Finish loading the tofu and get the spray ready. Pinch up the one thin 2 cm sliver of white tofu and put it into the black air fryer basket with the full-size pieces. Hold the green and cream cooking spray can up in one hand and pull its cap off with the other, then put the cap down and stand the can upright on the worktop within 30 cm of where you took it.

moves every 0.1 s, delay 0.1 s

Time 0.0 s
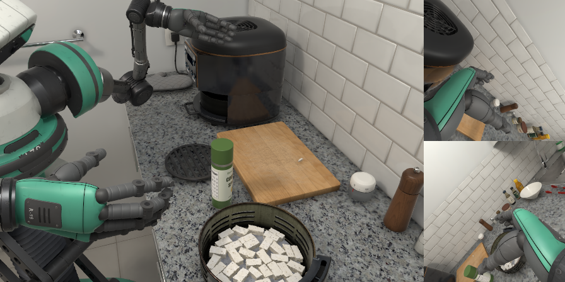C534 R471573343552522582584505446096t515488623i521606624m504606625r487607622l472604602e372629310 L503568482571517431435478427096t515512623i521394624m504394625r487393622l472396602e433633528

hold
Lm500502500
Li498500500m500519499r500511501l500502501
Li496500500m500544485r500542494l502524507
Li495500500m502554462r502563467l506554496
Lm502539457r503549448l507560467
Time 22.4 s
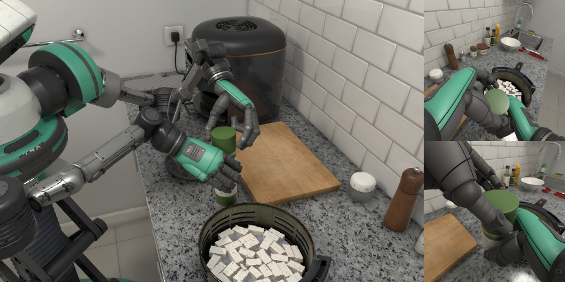C534 R509630412551579535570485430039t514514624i526565625m504573625r487570621l472581610e420594342 L509607412474574438408500538058t514499624i524427625m506424625r490460566l479461560e462634499

Li500504500m500505500
Li500504500m500505500
Ri499475490m501483494 Li500504500m500505500
Rt504550477i500480492r501490498 Li500504500m499500500
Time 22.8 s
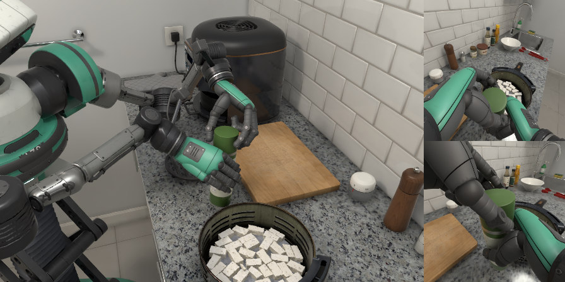C534 R509630412551579534570485430031t518519623i520562623m505568625r489570621l472580610e421593342 L509607412475574438408500538050t514497624i524432625m507430625r490460566l479461560e462634499

R500499500499500500500 Li500504500m500499499
Li500505500
Lt501492500i499502499m500503499
Rt502549477m500486494r500489497 Lt502473498i498510497m499511497r500500498l500500498
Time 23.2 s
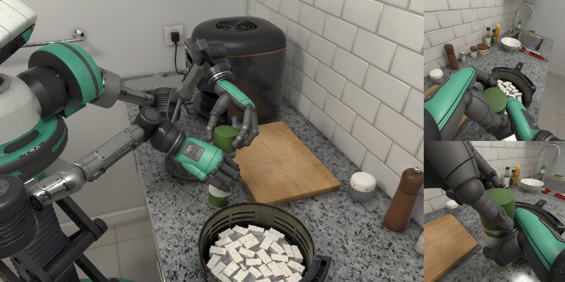C534 R509630412552579534570484430031t518519623i519562623m505568625r489570621l472580610e421593342 L509607412475574438408500538048t515496624i524436626m506430625r490460566l479461560e462634499

Lt503453490i497519492m499520492r500500497l501500497
Lt505441479i496527487m499526487
Lr500500497l501499497
Lt504444480i495528488m499528488r500500497
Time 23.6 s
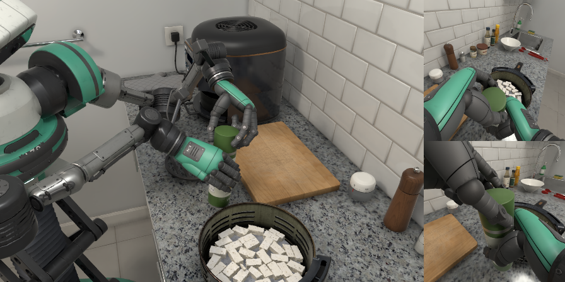C534 R509630412552579534570484430030t517520623i518562623m505568624r488570621l472580610e421593342 L509607412474574438408500538041t516491624i524437625m507432624r490459564l479461557e462634499

Lt503451485i496524490m498524490l500500498
R499499500t502549478r501488497 Lt502457489i496522492m500523491r500500497l500500498
Lt503452485i494522490m503526488r500499497l500500498
Lt504447481i493523489m501529486l500499498
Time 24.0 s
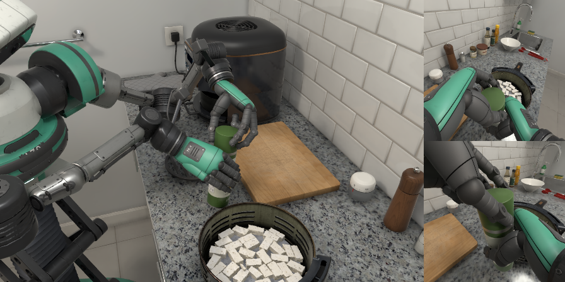C534 R509630412551579534570485430029t516520623i518562623m505568624r488570622l472580610e421593342 L509607412474574438408500538040t515490624i526439625m504431625r490459560l479460554e462634499

L500498500t504448482m499528487r500499497l500499498
L501492501t505453485i496522490m494525489l500499498
Rt503546479i501482493m499487495r501487496 L502486503t507448482i500526488m498527487r500499499
Rt504533485i501487496m499498500r500490497 L502481503t502469486m502525486l500499499
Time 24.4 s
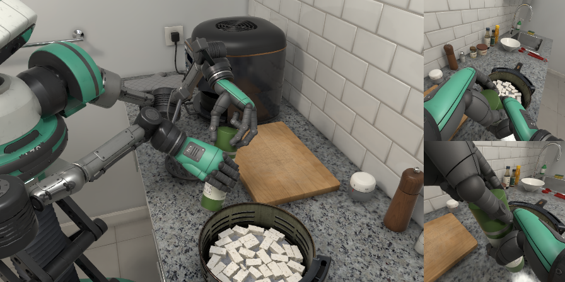C534 R509630413551579534570484431006t512535619i519556621m505556620r489563620l472580610e421593342 L509606412474574438408500538000t516461619i521453619m504446620r490457557l478459551e463632498

Rt507529487l501500500 L502480503t504477487i498511494m500508495
L502479503t506469481i496523491m499514495
Rt508531486i501485494r500493498l500499500 L501483502t500517506i503496506m501489509r500501502l500501502
L500490501t500507506i502492504m501492508r500503510l501503509
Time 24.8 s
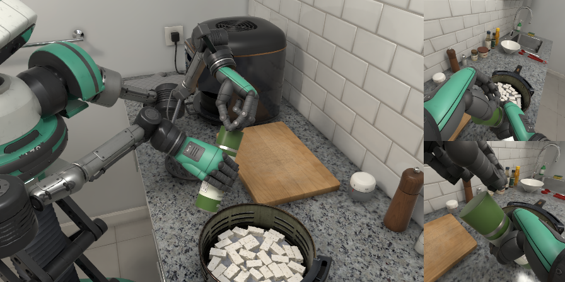C534 R509630412552579534570484430007t511534619i519557621m504556620r489561620l473580610e421593342 L510598413475574438407500538000t515458619i522453623m505456618r490456556l478458551e467628497

Lt500502505i501497502m501495506
Lt500495501
Lt500501500i500492500m500493500
Lt500509500i500488500m500490500
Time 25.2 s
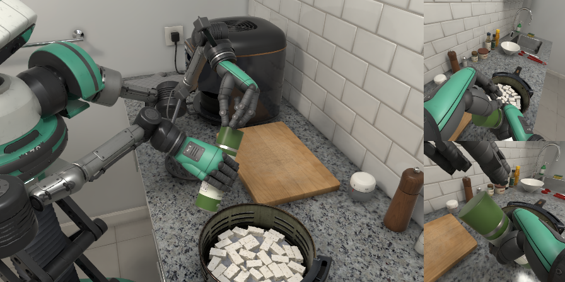C534 R509630412551579534570484430007t512534619i521556620m504556621r489561620l472580610e421593342 L510596414475574438407500538000t515463625i524448626m506448626r490459566l479461560e467627496

Rt508532486i499487496r500492497 Lt500515500i500484500m500486500
Lt500517500i500479500m500486500
Lt500518500i500487500m500484500
Lt500517500i500486500m500484500
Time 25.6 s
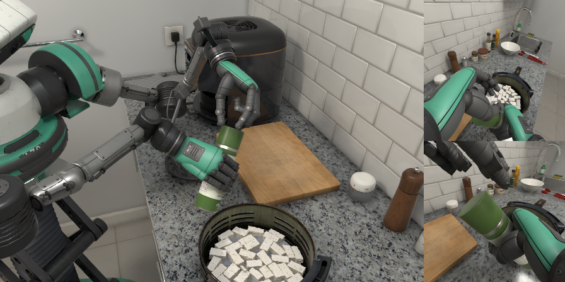C534 R509630412551579534570484430008t514534620i521557621m504556621r489560620l472579610e421593342 L510596414475574438407500538036t515480625i524426626m506431625r490459566l479461560e467627496

Rt508532485r500494498l500499500 Lt500517500i500482499m500481500
Lt500516500i500479499m500482501
Lt500513500i500484500m500480500
Lt500510499i500490499m500484499
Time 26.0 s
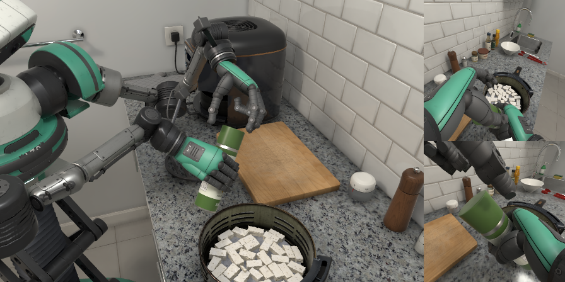C534 R509630412551579534570484430007t515534620i521557621m504556621r489560620l472579610e421593342 L510596414475574438407500538082t515502625i524403626m507407626r490459566l479461560e467628496

Lt500508498
Li500496499
hold
hold
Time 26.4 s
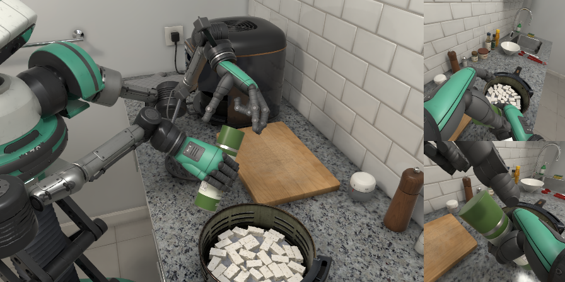C534 R509630412551579534570484430007t515534620i521557621m504556620r489560620l472579610e421593342 L510596414475574438407500538096t515511623i524395625m507394625r490459566l479461560e467628496

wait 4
Rt507531486r500494497l500499500
hold
hold
hold
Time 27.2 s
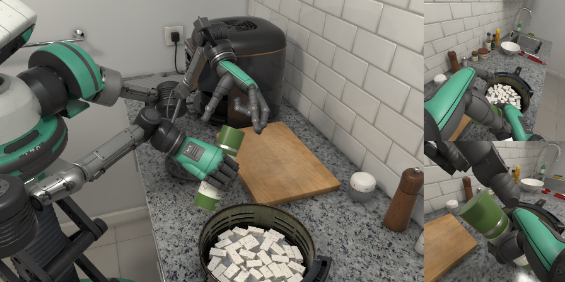C534 R509630412551579534570484430008t516534620i521557621m504556621r489559619l472578610e421593342 L510596414475574438407500538096t515512623i524395624m507394625r490459566l479461560e467627496

Rr500493498l500499500
Lt500498501i500501500m500501500
R498496503503501498500 L499498503t500490501i500506501m500507500
R496492507507503495500r500496498l500499500 L498495507t500491501i500508501m500512500
R495490509512504491500 L496494513t500493500i500506500m500506500
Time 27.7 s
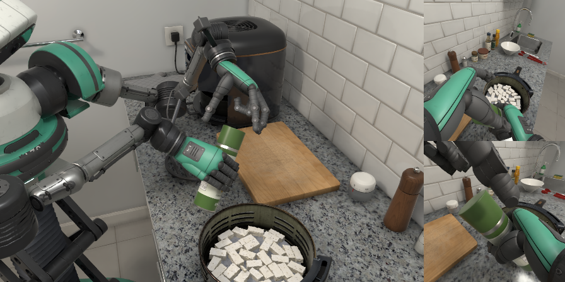C534 R509629413553577535569485429008t516534620i521557621m504556621r489559619l472577610e421594342 L510596414475574438407500538091t515505624i524399625m507399625r490459566l479461560e467627497

R496491509514505489500 L495493518499501500500t500496500i500505500m500505500
R498494507516506488500r500494497l500499500 L495495521499501501500i499500500m500501500
R500496506516506488500e500508500 L496498521498501501500t500490501i500504501m500506500r500500499l500500499
R501498504516506488500e501498502 L496502518t500499500i500502500m500502500r500501500l500499500
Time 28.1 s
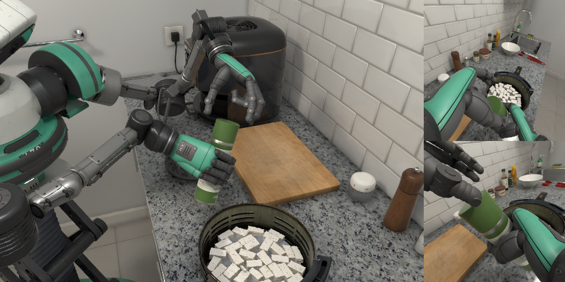C534 R508626417567560544561490422008t516534620i521557621m504556621r489559619l472576610e420599341 L508594421474573437408500539080t515500624i523404626m506405625r490459566l479461560e465628501

R501499504516506488500e502487504 L496504515l500499500
R501500505516506488500e504472511 L497504511r500500501l500500501
R502502505516506488500e506459522 L498503507t500502500m500499500
R503501502512505491500t505531486r500493497l500499500e504465520 L499502504
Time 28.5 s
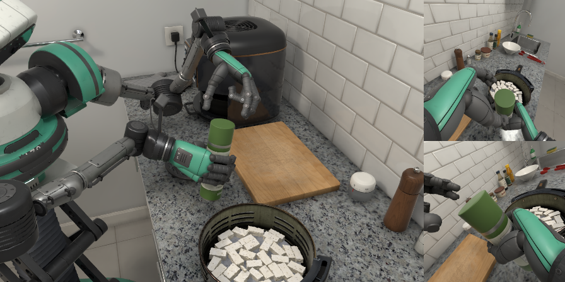C534 R509625419579536549554497416008t516534620i521557621m504556621r488559619l472576610e422589345 L507596427473572436408500539077t515499624i523407625m506407625r490460566l479461560e462630504

hold
Ll500500499
hold
hold
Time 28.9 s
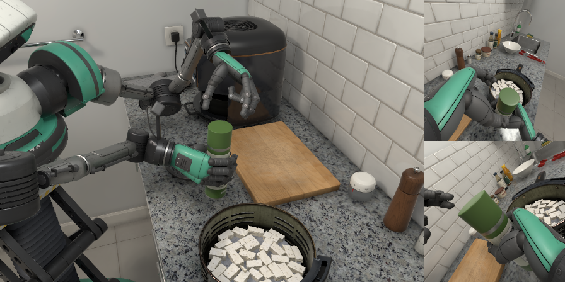C534 R510625419582528549551501414008t516534620i521557621m504556621r488558618l472575610e422585348 L507596427473572436408500539078t515500624i523406625m506407625r490460566l478461560e461630505

hold
R499499501500500500500
L499499500
R499499501 L499499500
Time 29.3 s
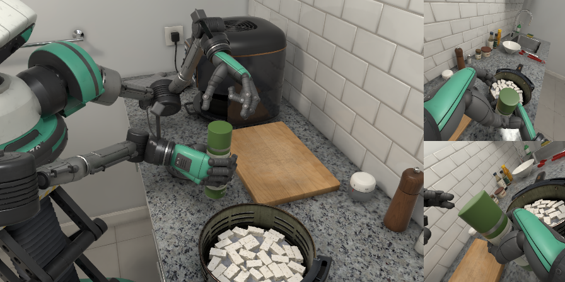C534 R510625419582528549551501414008t516534620i521557621m504556621r488558618l472575610e422585348 L507596427473572436408500539078t515500624i523406625m506407625r490460566l478461559e461630504

hold
Rt505530487i499487496l501499499
hold
hold
Ri500486495r501495498l500497500 L497506493t500497500i500503500m500504500
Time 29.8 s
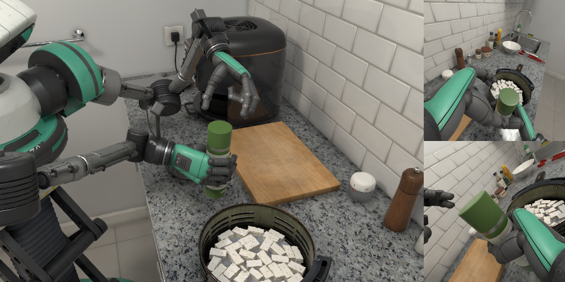C534 R510625419582528549551501414008t515534620i520558622m504556621r488558618l473575609e422585348 L507596427473572436408500539078t515500624i523406625m506407625r490460566l478461559e461630505

L495513486499500500500t500495500i500505500m500505500
L493518482t500495500i500505500m500505500
Rr500493497l500498500 L493517482t500495500i500505500m500505500
L494514485t500495500i500505500m500505500
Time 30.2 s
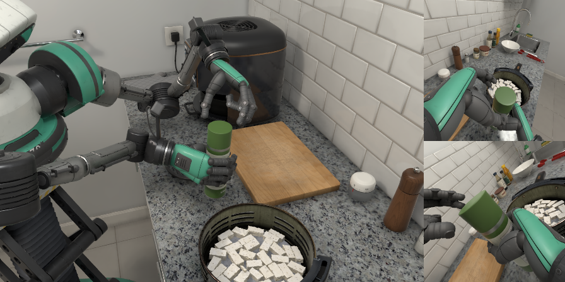C534 R510625419582528549551501414008t515534620i520557621m504556621r489558618l473573609e422585348 L505601422473572436408501539068t515495624i523412625m506412625r490460566l478461559e460634503

L496511488t500496500i500505500m500505500
Rr500496498l501498500 L498506494t500496500i500505500m500505500
Lt500496500i500505500m500505500
L499500500t500496500i500505500m500505500
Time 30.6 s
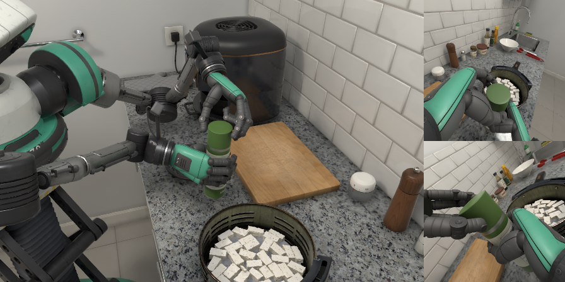C534 R510625419582528549551501414008t515534620i520557621m504556621r488558618l473573609e422585348 L504605418473572436408501539057t515490624i523418625m506419625r490460566l478461559e459635503

Lt500496500i500499500m500501500
Lt500496500m500499500
Lt500499500i500501500m500501500
Lt501480497i499513499m500512498r500500498l501500499
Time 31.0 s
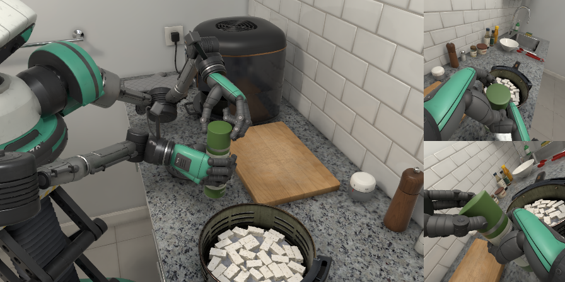C534 R510625419583527549551501414008t515534620i520557621m504556621r488558618l473573609e422585348 L504605418473572436408501539053t515486624i524417625m506419625r490460566l478461559e459635503

Lt503459487i498524496m499523493r500500497l501500497
Ri500488497r501495498 Lt506446476i498530492m499529489
Lr500500497l501500497
Lt506446474i497531491m499531488r500500497
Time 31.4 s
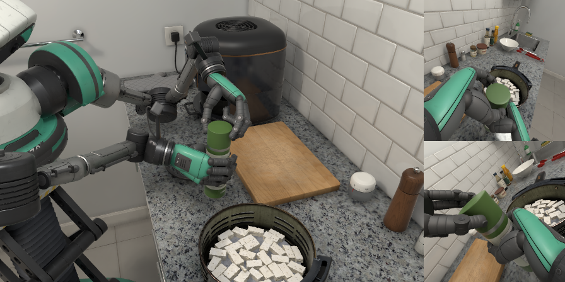C534 R510625419583527549551501414008t515534620i519558622m504556621r488558618l473573609e422585348 L504605418473572436408500539047t516483624i525421625m506422625r490460563l479461556e459635503

Rt505529488i501485495r500494498l500498500 Lr500500497l500500498
Lr500500497l500500498
Rr500495498
Ri499486495r500497499 Lr499499497l500499498
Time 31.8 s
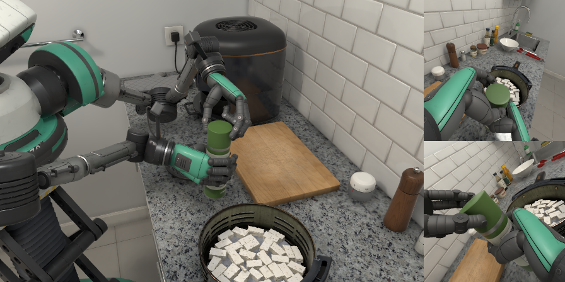C534 R510625419583527549551501414008t515533620i521558622m504556621r488558618l473573609e422585348 L504605418473572436408501539047t516483624i524421625m505422625r490460559l479460553e459635503

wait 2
Lr500499499l500499499
L499499500
L500492500
L500484500t505446474r500499499l500499499
Rt504529488i500488496 L501478500500500500500
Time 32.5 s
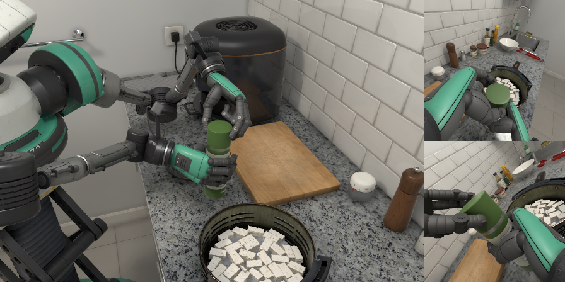C534 R510624419583527549551501414008t516533620i520557621m504556621r488558619l473573609e422585348 L504604418473572436408500539047t515483624i523421625m505422625r490458557l478459551e460634502

L501475500
L501479500
L502480499
L509480500
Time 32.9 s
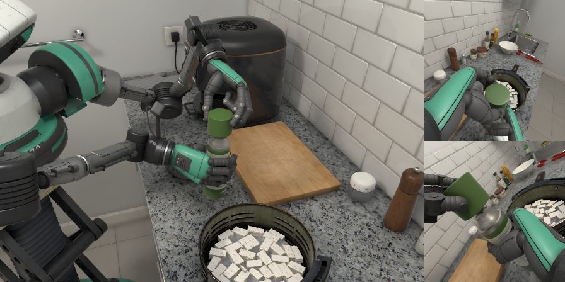C534 R510625419582528549551501414008t515534620i521557621m504556621r488558619l473573609e422585348 L505595418473572436408500539047t514483624i524421625m505422625r490458556l478458551e465628500

L519483499
L534494499500496499500
L545506499500493498500
R498500501500501500500 L551518500500492498500
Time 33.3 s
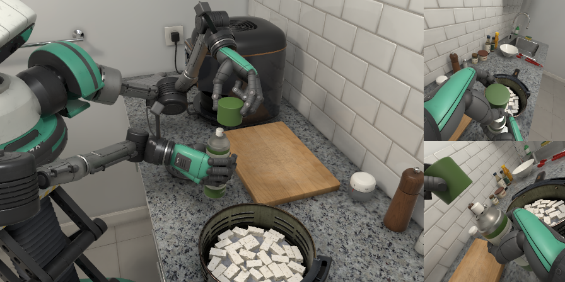C534 R510625419583528549551501414008t515534620i521557621m504556621r488558619l473573609e422585348 L514591418475572435407500536047t514483624i524421625m505422625r490458556l478458551e469624496

R497502502500503499500 L551525500500492498500
R495507504500505498500e504501512 L549531499500492498500
R495512504499506498500e506503518 L546535498500492498500
R495517505499506498500e506503520 L543539498500492498500
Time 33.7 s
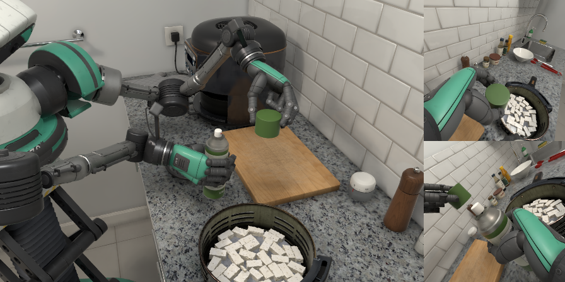C534 R509627420585526546547500412008t515534620i521557621m504556621r488558619l473573609e424586352 L535601417483573433404502527047t514483624i524421625m505422625r490458556l478458551e469626493

R496520504500506498500i499489497l501497500e506507520 L540543497500492498500
R497519503500506498500e505508519 L536546497500493498500t508446474r500499499
R498518501500505499500e504509515 L532549496500494499500
R498515501499503500500e503507513 L528550497500494499500
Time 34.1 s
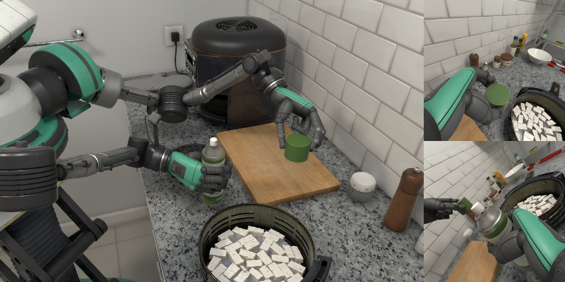C534 R508635421589523538540499408008t515534620i520558622m504556621r488558619l473573609e426589360 L551618416490573432402504518047t514483624i524421625m505422625r490457556l478458551e468630489

R498512500499502500500e502505509 L525553496500494499500
R499507500e501503505 L520555495500495498500
R500505500500501500500e501504504 L515555495
Re500501501 L510550495500498499500
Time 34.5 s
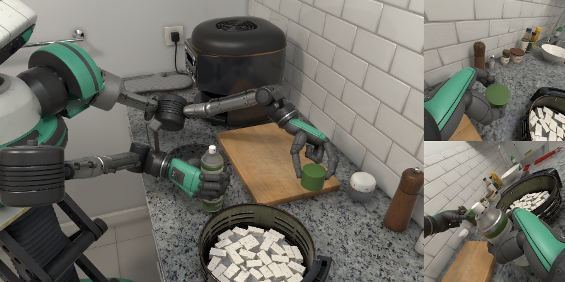C534 R508639421590523536537498407008t516534620i520558622m504556621r488558619l473573609e427591362 L560639415496573432401505512047t515483624i524421625m505422625r490457555l478458551e466635485

R499500500 L506544496
L503536497
L501528498
L500515498
